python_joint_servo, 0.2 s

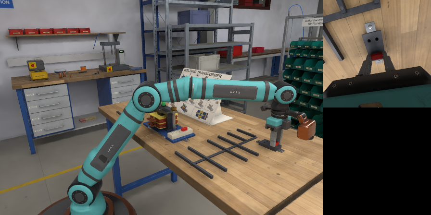R joints 53 31 62 0 86 51, 605 -716 30, 0 0 -100, 97 -24 0, 31. Base. Camera -372 -957 495, 69 65 -31, 67 -74 -3
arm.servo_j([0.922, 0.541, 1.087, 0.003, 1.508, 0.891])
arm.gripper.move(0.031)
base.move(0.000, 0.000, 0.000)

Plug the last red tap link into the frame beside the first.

arm.servo_j([0.922, 0.543, 1.078, 0.002, 1.517, 0.891])
arm.gripper.move(0.021)
